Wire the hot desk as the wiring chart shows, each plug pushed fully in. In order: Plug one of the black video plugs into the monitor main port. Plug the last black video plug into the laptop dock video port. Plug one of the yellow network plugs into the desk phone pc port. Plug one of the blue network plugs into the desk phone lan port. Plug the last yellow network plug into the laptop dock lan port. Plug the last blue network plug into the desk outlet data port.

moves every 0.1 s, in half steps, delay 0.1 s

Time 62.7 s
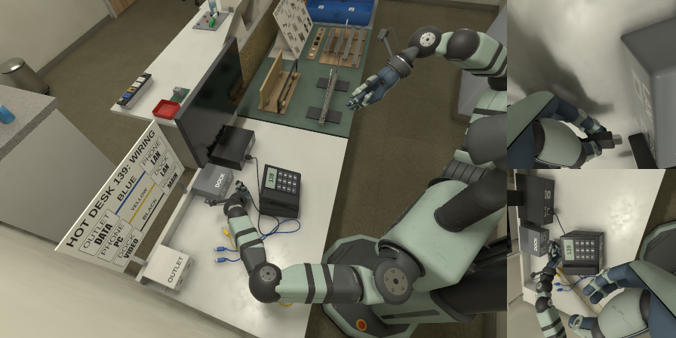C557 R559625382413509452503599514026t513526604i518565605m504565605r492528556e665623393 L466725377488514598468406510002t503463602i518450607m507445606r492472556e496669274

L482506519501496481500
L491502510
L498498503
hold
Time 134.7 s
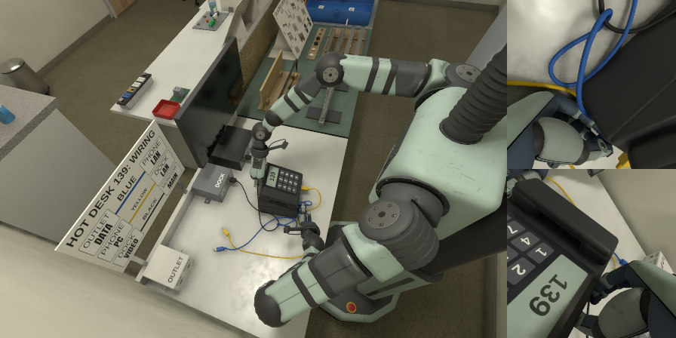C557 R491710372500599511474510404017t513531603i516557606m504564605r492528556e547612399 L529727351504498600502400498008t513469606i520449605m503449607r492472556e501657262

R501500498 L506498502501496503500
R498500499t499494502 L512496503t503480493
R496498499t499495502 L513496502501498503500
R497498501 L513496502501498503500t502480493
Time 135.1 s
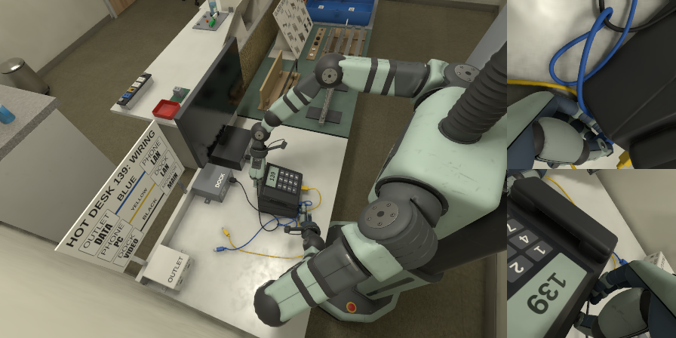C557 R490710372500599510475510404019t513528604i517557606m504564605r492528556e546612399 L530727351503498600503400498008t513469606i520448605m503448608r492472556e501657262

Lt501481493
hold
hold
Lt499510500i500492500m500490500
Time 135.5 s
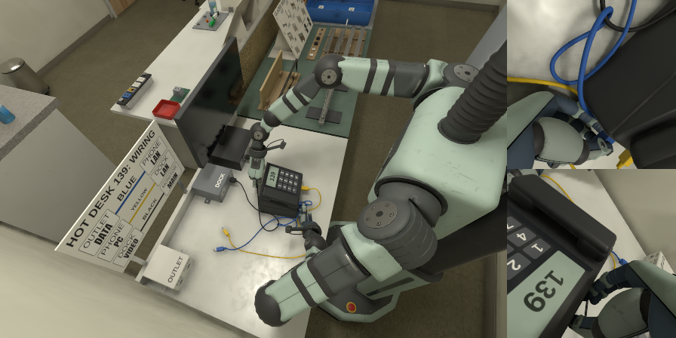C557 R490710372500599510475510404022t513526605i517557606m504564605r492528556e546613399 L530727351502498600504400498008t514469606i520448605m503448608r492472556e501658262

Lt499514499i500493499m500492499
Lt499514499i499493499m501492499
Lt500507500i500491499m500491499
Lt500498501i501493501m499489501
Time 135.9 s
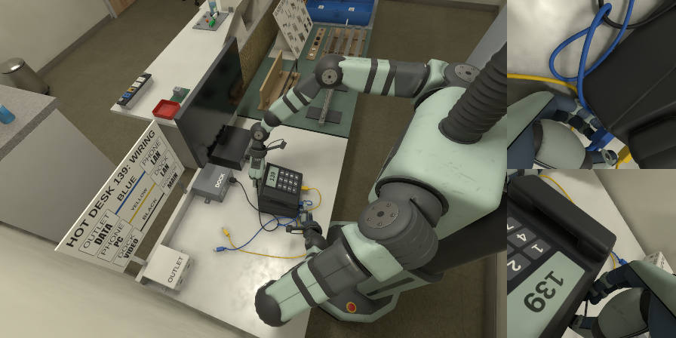C557 R490710372500599510475510404022t513526605i517557606m504564605r492528556e546613399 L531726351502498600504400498026t513481605i520440604m504444606r492472556e501658263

Lt500495501i502496501m497487502
Lt500495501i501500501m495484503
Lt500497500m493484502
Lm493485501
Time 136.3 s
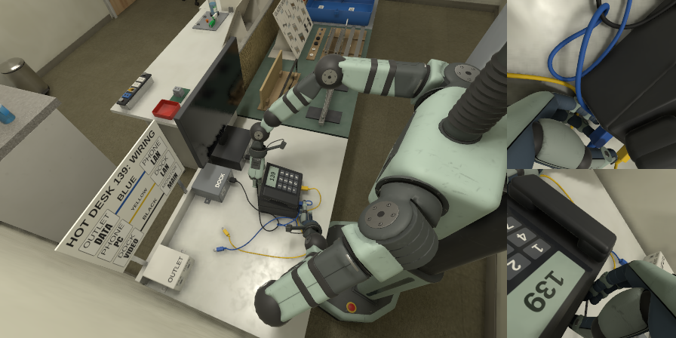C557 R490710372500599510475510404022t513526605i517557606m504564605r492528556e546613399 L530726351502498600504400498028t513477606i521435605m503438609r492472556e501657263

Lm495488500
Lm499491498
Lm503492498
L510508492m506492498
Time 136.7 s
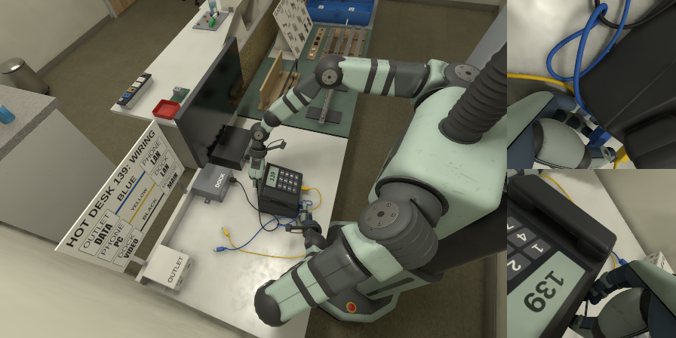C557 R490710372500599510475510404022t513526605i517557606m504564605r492528556e546613399 L530726351503498600504400498027t513476606i521436605m501437609r492472556e501657263

L512506479m505493498
L515502464m505493498
L524496451m502493499
L534490446m498492501
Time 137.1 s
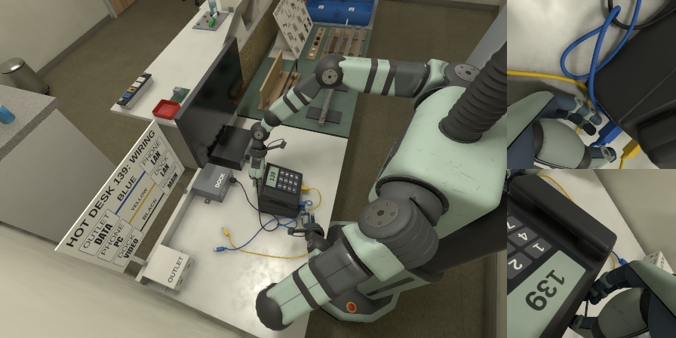C557 R490710372500599510475510404022t513526605i517557606m504564605r492528556e546613399 L532725347503498600504400498027t513476606i521436605m507437606r492472556e502657260

L535488456m495495503
L528486476502500501500m494501502
L518490491t500499499i498500500m497505499
Lt500498499m500505498
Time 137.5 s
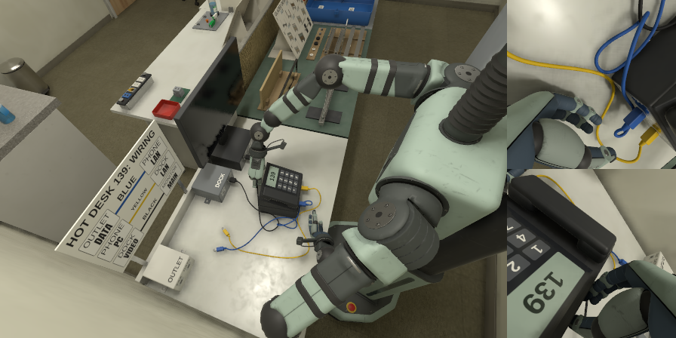C557 R490710372500599510475510404022t513526605i517557606m504564605r492528556e546613399 L539723339503498600504400498029t513476606i521436605m502432609r492472556e504657255

Li497500500m502502497
L503500499
hold
hold
